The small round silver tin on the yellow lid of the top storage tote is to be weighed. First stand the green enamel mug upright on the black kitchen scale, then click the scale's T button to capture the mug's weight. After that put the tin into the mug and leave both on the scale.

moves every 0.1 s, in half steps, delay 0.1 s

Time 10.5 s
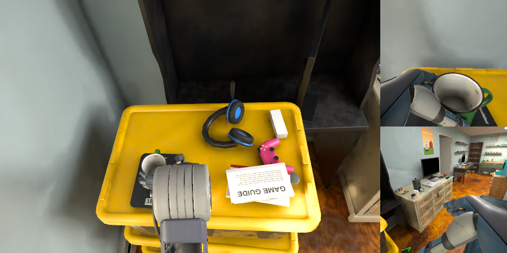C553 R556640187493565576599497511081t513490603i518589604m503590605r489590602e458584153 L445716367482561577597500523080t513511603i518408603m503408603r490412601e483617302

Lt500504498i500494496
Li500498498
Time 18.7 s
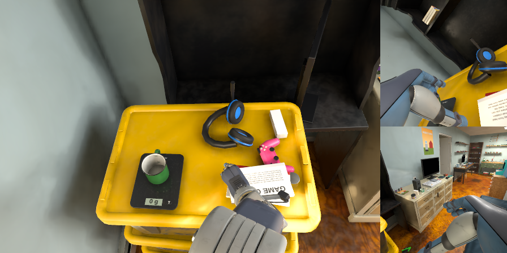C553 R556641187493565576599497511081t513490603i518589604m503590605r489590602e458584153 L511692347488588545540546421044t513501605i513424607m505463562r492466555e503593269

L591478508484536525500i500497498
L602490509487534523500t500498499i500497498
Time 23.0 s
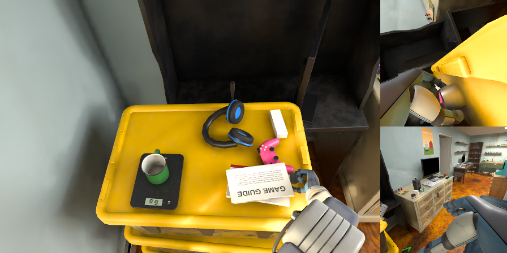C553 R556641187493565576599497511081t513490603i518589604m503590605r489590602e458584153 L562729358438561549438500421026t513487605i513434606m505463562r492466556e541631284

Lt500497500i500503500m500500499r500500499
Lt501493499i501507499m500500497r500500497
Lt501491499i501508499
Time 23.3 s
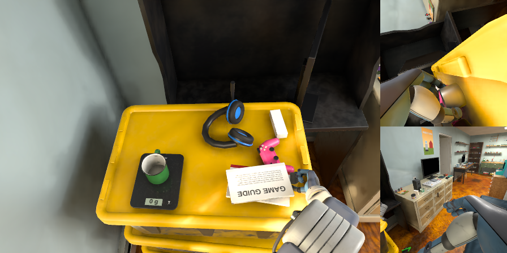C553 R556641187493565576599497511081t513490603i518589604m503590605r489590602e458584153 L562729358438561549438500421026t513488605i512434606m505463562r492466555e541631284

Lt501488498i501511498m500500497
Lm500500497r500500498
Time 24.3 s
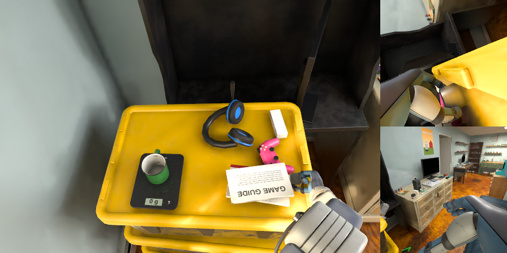C553 R556641187493565576599497511081t513490603i518589604m503590605r489590602e458584153 L565729357438561549438500421025t513486604i513435605m505463554r492466549e542632283

Lt500499500i500501500m500500501r500500501
Lt500502500i500498500
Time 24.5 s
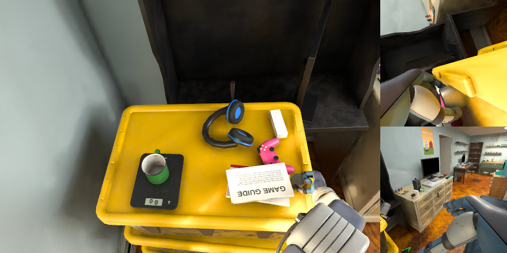C553 R556641187493565576599497511081t513490603i518589604m503590605r489590602e458584153 L567729357438561549438500421025t513487604i513435605m505463553r492466548e542632283

Lt500504500i500496500r500500501
Lt500506500i500494500m500500502r500500501
Lm500501504r500500503
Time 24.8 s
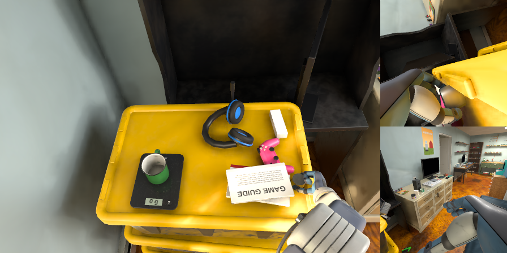C553 R556641187493565576599497511081t513490603i518589604m503590605r489590602e458584153 L567729357438561549438500421028t512489604i513433605m505463555r492466550e543632283

Lt500503500i500497500m500500505r500500504
Lm500500505r500500504
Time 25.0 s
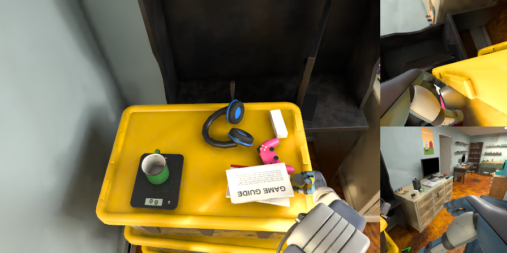C553 R556641187493565576599497511081t513490603i518589604m503590605r489590602e458584153 L567729357438561549438500421034t512493604i513429605m505464557r492466551e543632283

L498496499495500494500m500500504r500500503
L496490501487500486500
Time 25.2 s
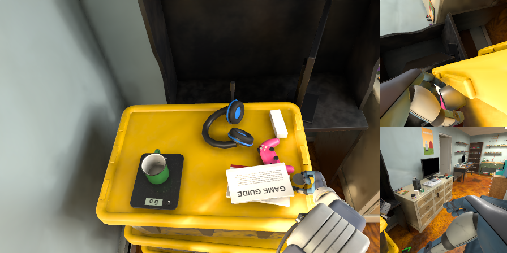C553 R556641187493565576599497511081t513490603i518589604m503590605r489590602e458584153 L567729357438561549438500421034t512493604i513428605m505464560r492466553e543632283

L495484503482500476500
L493484502477500472500
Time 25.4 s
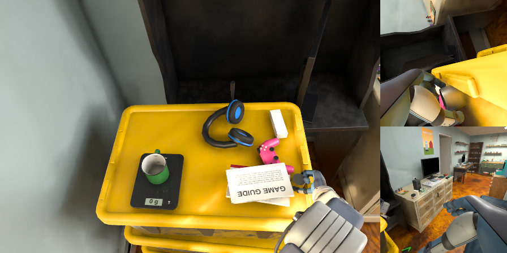C553 R556641187493565576599497511081t513490603i518589604m503590605r489590602e458584153 L567729357441566546438500421035t512493604i513428605m505464562r492466555e540630284

L494488500475500472500
L495490503477500470500
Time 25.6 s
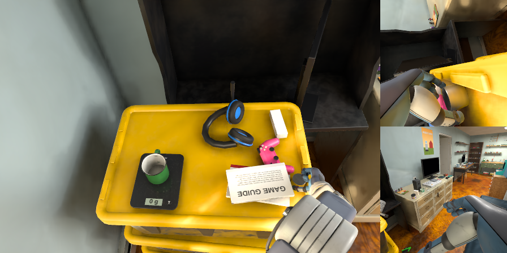C553 R556640187493565576599497511081t513490603i518589604m503590605r489590602e458584153 L566728357448576540438500421035t512493604i513428605m505464562r492466555e536626285

L495492503477500470500
L493494504477500472500
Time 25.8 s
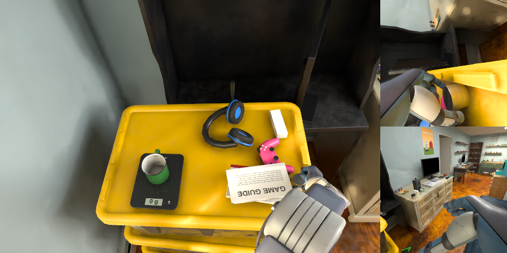C553 R556641187493565576599497511081t513490603i518589604m503590605r489590602e458584153 L566727357457584534438500421035t512493604i513428605m505464562r492466555e531623287

L493492504477502470500
L493492504477502470500e448488527
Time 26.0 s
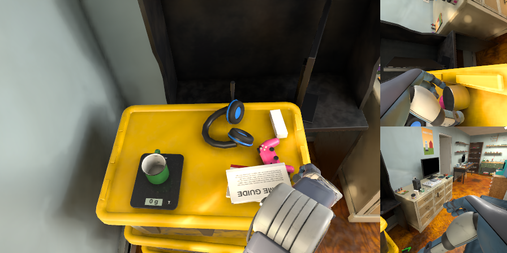C553 R556641187493565576599497511081t513490603i518589604m503590605r489590602e458584153 L566727357466590526438500421035t512493604i513428605m505464562r492466555e527621289

L491494504477500472500e448492527
L493494504477500472500
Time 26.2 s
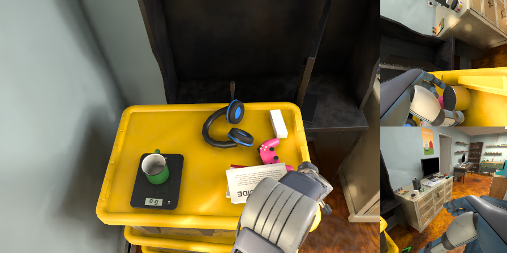C553 R556641187493565576599497511081t513490603i518589604m503590605r489590602e458584153 L566726357477595519437500422035t512493604i513428605m505464562r492466555e521620292

L493494502477500472500
L493494502480500475500
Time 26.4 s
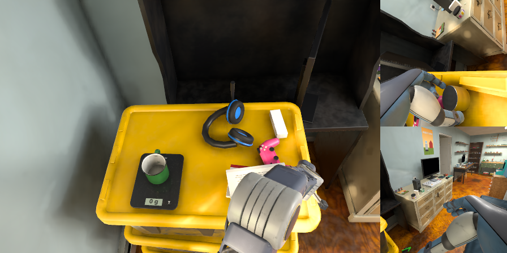C553 R556641187493565576599497511081t513490603i518589604m503590605r489590602e458584153 L566726358486599511438500422035t512493604i513428605m505464562r492466555e516619294

L493494502487500481500
L496496501493500490500
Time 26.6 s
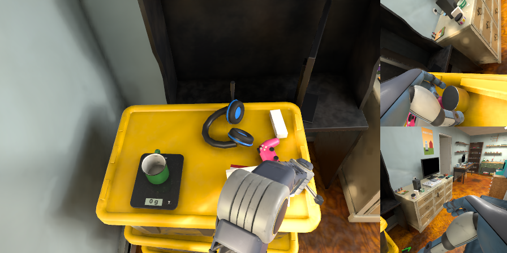C553 R556640187493565576599497511081t513490603i518589604m503590605r489590602e458584153 L566726357496600503438500422035t512493604i513428605m505464562r492466555e512619296

L498498501
hold
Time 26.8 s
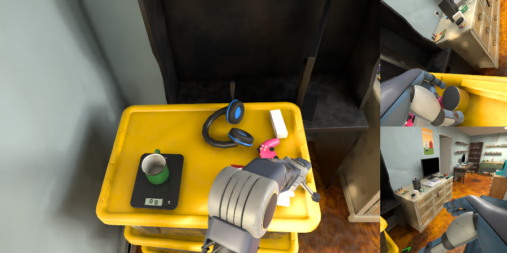C553 R556640187493565576599497511081t513490603i518589604m503590605r489590602e458584153 L565726358500600500438500422035t512493604i513428605m505464562r492466555e509620298

hold
L498502499
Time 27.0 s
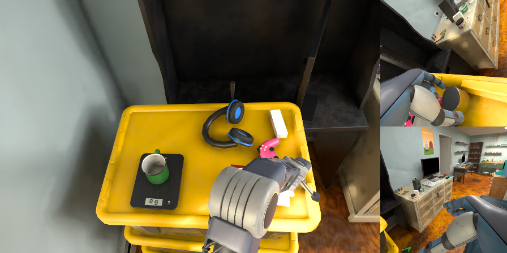C553 R556641187493565576599497511081t513490603i518589604m503590605r489590602e458584153 L566726358500600500438500422035t512493604i513428605m505464562r492466555e510620298

L498504499t500494500i500506500
Lt500488500i500512500
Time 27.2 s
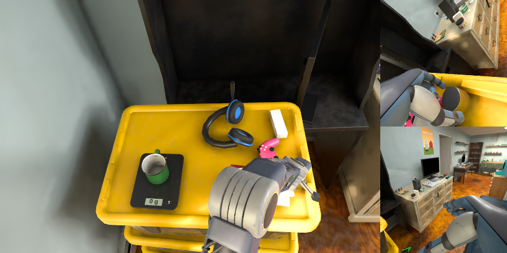C553 R556641187493565576599497511081t513490603i518589604m503590605r489590602e458584153 L566726358500600500438500422035t512493604i513428605m505464562r492466555e509620298

Lt500488500i500512500
L499498498t500497500i500502500
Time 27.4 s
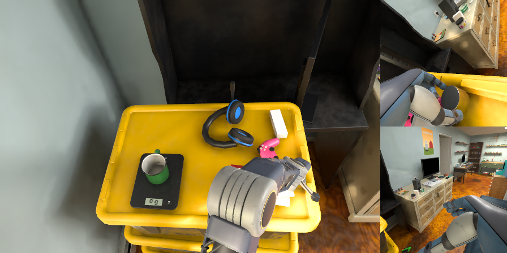C553 R556641187493565576599497511081t513490603i518589604m503590605r489590602e458584153 L566726358500600500438500422028t512489605i513433606m505464562r492466555e509620299

Lt501495499i501505499m500500499r500500499
Lt501491498i501509498m500500497r500500497
Lt501491499
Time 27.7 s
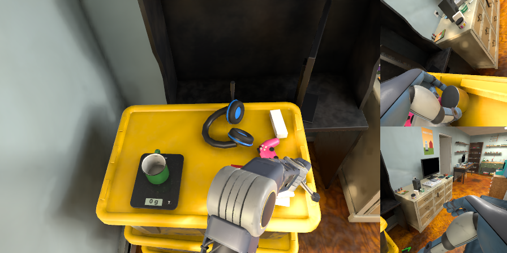C553 R556641187493565576599497511081t513490603i518589604m503590605r489590602e458584153 L566726358500600500438500422025t512487605i512434606m505464562r492466555e509620299

Lt501489499i501511499m500500497
Lm500500497r500500498
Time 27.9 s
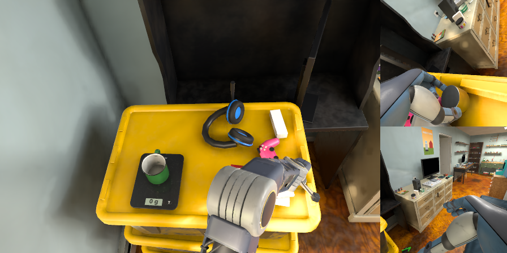C553 R556641187493565576599497511081t513490603i518589604m503590605r489590602e458584153 L566726358500600500438500422024t513487604i512435605m505464560r492466553e509621299

Lr500500498
Lm500500497r500500498
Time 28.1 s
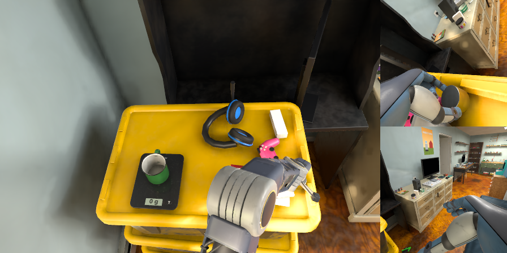C553 R556641187493565576599497511081t513490603i518589604m503590605r489590602e458584153 L566726358500600500438500422024t513486605i512435606m505464558r492466552e509621299

L498496499
L496478499501498498500t500489498m500500497r500500498
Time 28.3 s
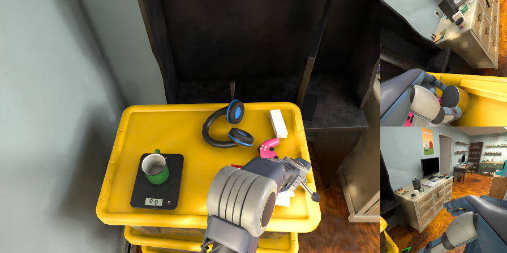C553 R556641187493565576599497511081t513490603i518589604m503590605r489590602e458584153 L566726358500600500438500422024t513486605i512436606m505464557r492466550e509620299

L496452499500498494500
L496426499499500489500
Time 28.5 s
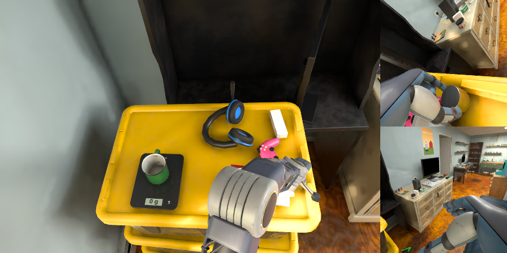C553 R556641187493565576599497511081t513490603i518589604m503590605r489590602e458584153 L566725358501600500438500422024t513486605i512435606m505464555r492466550e509619298

L492408500500500487500i501511498m500499499r500499498
L477402501500498485500
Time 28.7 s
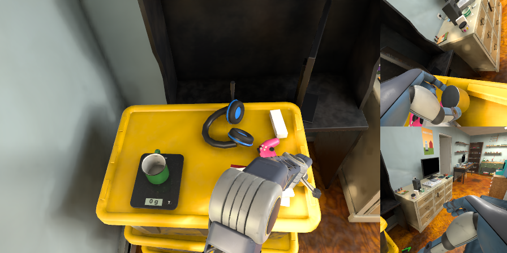C553 R556641187493565576599497511081t513490603i518589604m503590605r489590602e458584153 L566718358504600500438502422024t512486604i512435606m505464554r492466549e510615293

L455410504500494487500
L426440510498490493500
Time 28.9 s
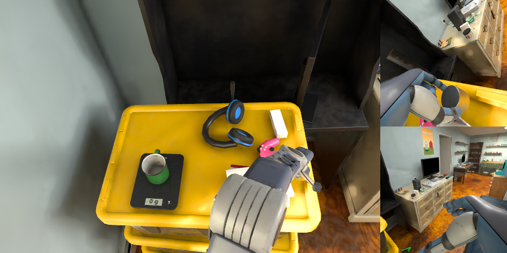C553 R556641187493565576599497511081t513490603i518589604m503590605r489590602e458584153 L564707358510600500439506421024t512486604i512436606m505463553r492465547e509608288

L403470511498484499500i501510498r500499500
L390488513499482504500e458478486
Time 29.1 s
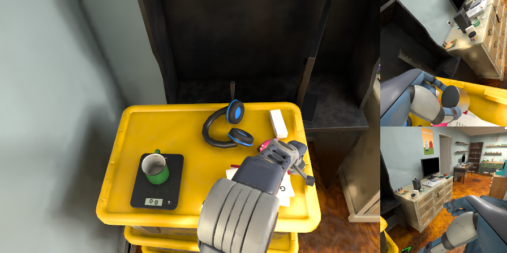C553 R556641187493565576599497511081t513490603i518589604m503590605r489590602e458584153 L557700359513599500442507419024t512486604i512436605m505463553r492465547e505604284

L390492513499484504500e462482489
L390494513499484504500e463484491
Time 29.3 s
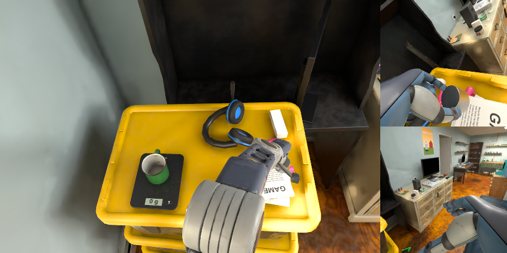C553 R556641187493565576599497511081t513490603i518589604m503590605r489590602e458585153 L545699360512599500448506415024t512486604i512436605m505463553r492464547e500601283

L390494512499482504500
L390494512499482504500
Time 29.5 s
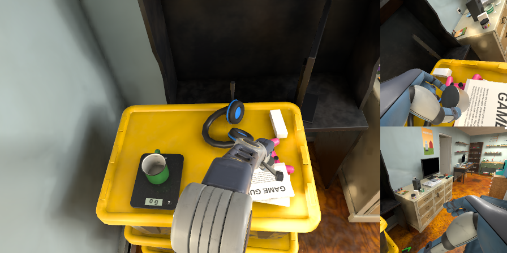C553 R556640187493565576599497511081t513490603i518589604m503590605r489590602e458584153 L531698362510600501454505411024t512486604i512436605m505463553r492464547e494599281

L390494513499482504500
L390494513499484504500
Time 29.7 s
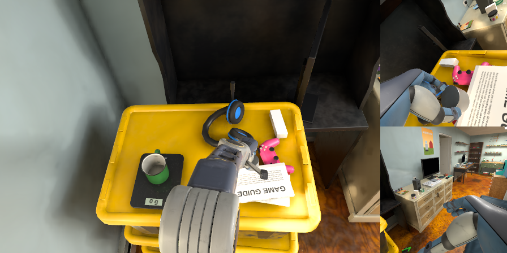C553 R556640187493565576599497511081t513490603i518589604m503590605r489590602e458584153 L519697363509600501460504408024t512486604i512436605m505463553r492464547e490598281

L390494513499484504500
L390494513499482504500
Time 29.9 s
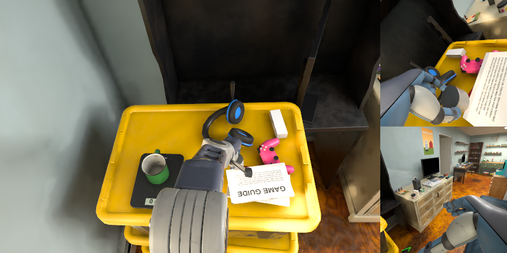C553 R556641187493565576599497511081t513490603i518589604m503590605r489590602e458584153 L510697364507600501464504407024t512486604i512436605m505463553r492464547e488597280

L392494514499482504500
L392494514499482504500
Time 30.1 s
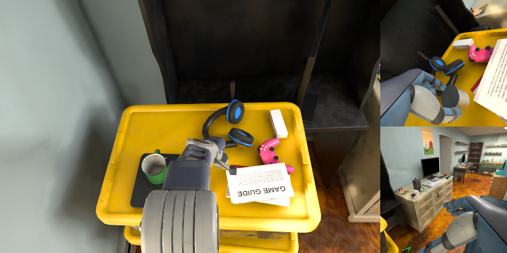C553 R556640187493565576599497511081t513490603i518589604m503590605r489590602e458584153 L499697365506600501471503404024t512486604i512436605m505463553r492464547e485597280

L390496513499484504500
L390496513499484504500
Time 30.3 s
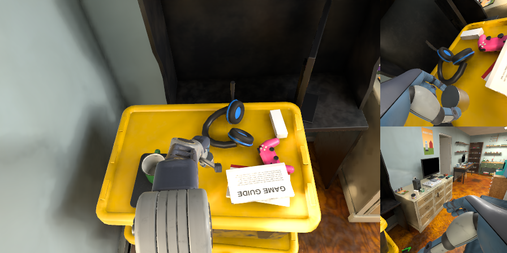C553 R556640187493565576599497511081t513490603i518589604m503590605r489590602e458584153 L487696367505600501477502403024t512486604i512436605m505463553r492464547e483597281

L390498512499482504500
L392500512499482504500
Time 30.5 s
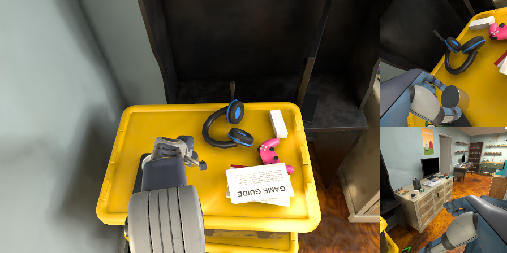C553 R556640187493565576599497511081t513490603i518589604m503590605r489590602e458584153 L475696368503600500483501402024t512486604i512436605m505463553r492464547e480598282

L394502513499484504500
L404502514501484502500
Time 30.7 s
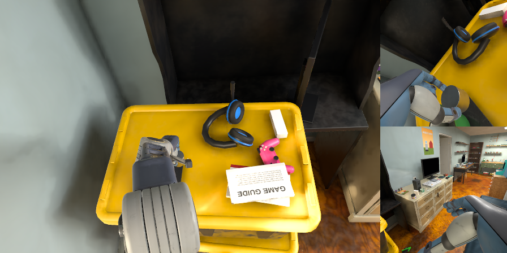C553 R556640187493565576599497511081t513490603i518589604m503590605r489590602e458584153 L463696369502600500489500401024t512486604i512436605m505463553r492464547e478599283

L420504510501486502500
L442504506499492502500
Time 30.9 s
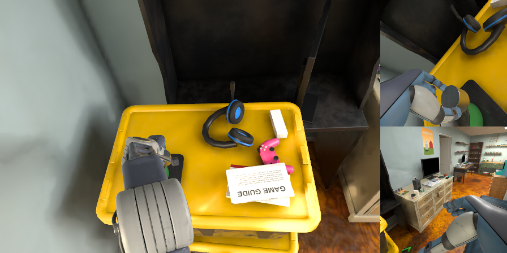C553 R556640187493565576599497511081t513490603i518589604m503590605r489590602e458584153 L453696371501600500495500400024t512486604i512436605m505463553r492464547e475601285

L462502503499496502500
L480500503
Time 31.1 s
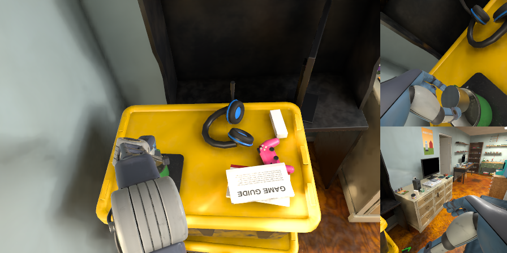C553 R556640187493565576599497511081t513490603i518589604m503590605r489590602e458584153 L446697371500600500499500400024t512486604i512436605m505463553r492464547e473603287

L494498500500498500500
hold
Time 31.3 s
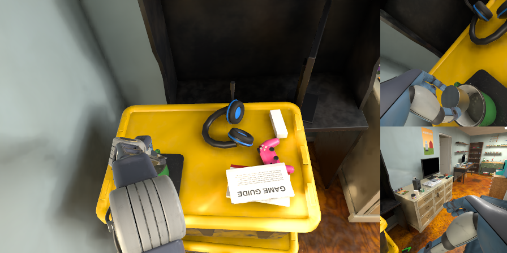C553 R556640187493565576599497511081t513490603i518589604m503590605r489590602e458584153 L444697372500600500500500400024t512486604i512436605m505463553r492464547e472603288

hold
hold
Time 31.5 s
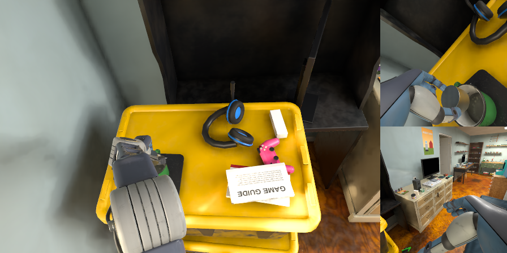C553 R556640187493565576599497511081t513490603i518589604m503590605r489590602e458584153 L444697372500600500500500400024t512486604i512436605m505463553r492464547e472603288

L498500499
L498510499
L498530499
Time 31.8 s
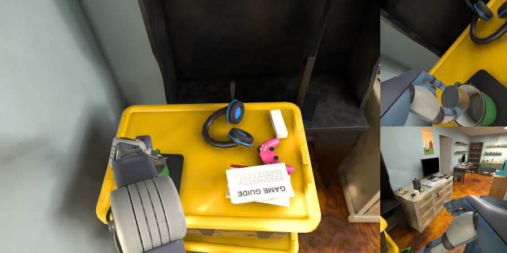C553 R556640187493565576599497511081t513490603i518589604m503590605r489590602e458584153 L444697372500600500500500400024t512486604i512436605m505463553r492464547e472604288

L499544498
L499548498
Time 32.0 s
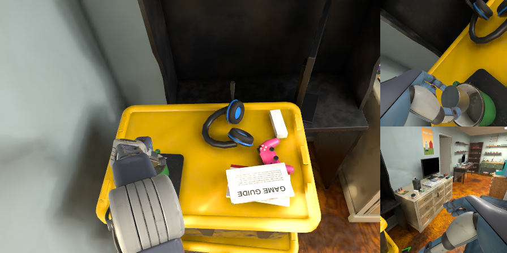C553 R556640187493565576599497511081t513490603i518589604m503590605r489590602e458584153 L444700372500600500500500400024t512486604i512436605m505463553r492464547e471604289

L498540499
L498530499500502500500e486514513
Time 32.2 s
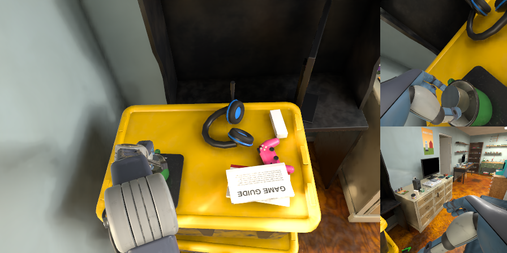C553 R556640187493565576599497511081t513490603i518589604m503590605r489590602e458584153 L444705372500600500500500400024t512486604i512436605m505463553r492464547e468606290

L498522499e490510507
R498500499 L498518499e490508507
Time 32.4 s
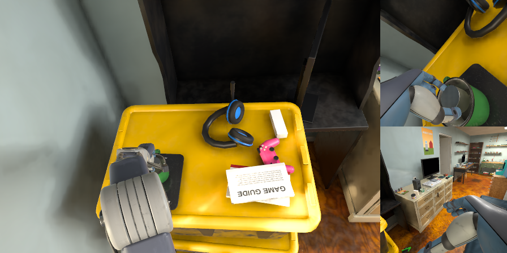C553 R556640187493565576599497511081t513490603i518589604m503590605r489590602e458584153 L444709372500600500500500400024t512486604i512436605m505463553r492464547e466608292

L499512498e493506504
L499504498e496502501
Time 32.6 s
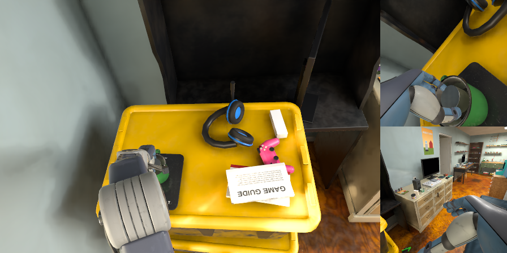C553 R556641187493565576599497511081t513490603i518589604m503590605r489590602e458584153 L444711372500600500499500400024t512486604i512436605m505463553r492464547e465609292

Le498502499
hold
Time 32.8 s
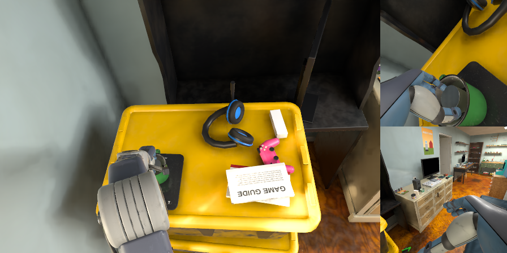C553 R556641187493565576599497511081t513490603i518589604m503590605r489590602e458584153 L444712371500600500499500400024t512486604i512436605m505463553r492464547e465609292

hold
hold
hold
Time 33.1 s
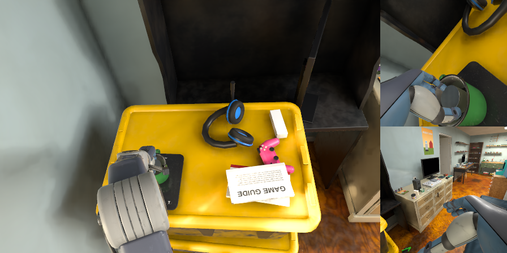C553 R556641187493565576599497511081t513490603i518589604m503590605r489590602e458585153 L444712371500600500499500400024t512486604i512436605m505463553r492464547e465609292

L500500500
hold
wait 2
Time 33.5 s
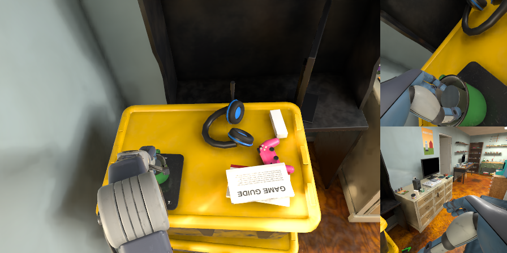C553 R556641187493565576599497511081t513490603i518589604m503590605r489590602e458585153 L444712372500600500499500400024t512486604i512436605m505463553r492464547e465609292

Lt501495500i501505500
Lt499500500i500501500
Lt500502500i500498500
Lt500503500i500497500
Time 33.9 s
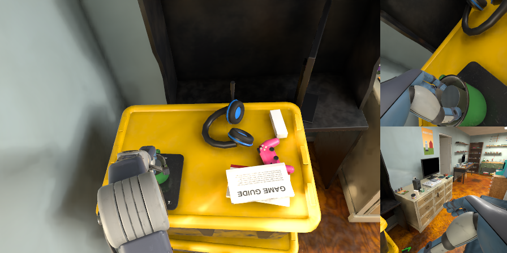C553 R556641187493565576599497511081t513490603i518589604m503590605r489590602e458585153 L444712372500600500499500400025t512487605i513435605m505463553r492464547e465609292

hold
Lm500500501r500501501
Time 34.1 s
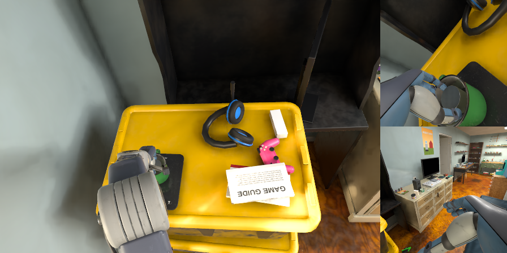C553 R556641187493565576599497511081t513490603i518589604m503590605r489590602e458585153 L444712372500600500499500400028t512488604i512433605m505463553r492464547e465609292

Lm500501504r500501504
hold
